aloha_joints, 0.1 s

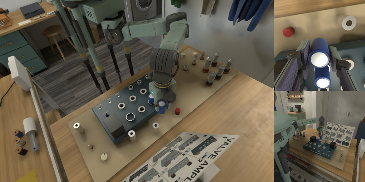R joints -27 102 79 93 77 100 130, 719 -185 124, 0 0 -100, -31 -95 0, 33. Torso joints 618. Base. Camera 925 -458 655, -50 38 -77, 71 70 -12
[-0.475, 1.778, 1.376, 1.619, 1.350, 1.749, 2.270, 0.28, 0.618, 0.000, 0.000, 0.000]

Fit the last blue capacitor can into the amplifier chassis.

[-0.388, 1.809, 1.341, 1.648, 1.309, 1.772, 2.289, 0.19, 0.618, 0.000, 0.000, 0.000]
